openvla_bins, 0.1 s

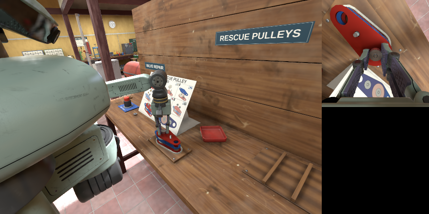R 13 109 686, 9 90 43, -99 3 13, 24. Base. Camera 467, -8 -90 -42

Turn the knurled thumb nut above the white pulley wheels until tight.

128 128 129 132 166 146 27 128 128 128
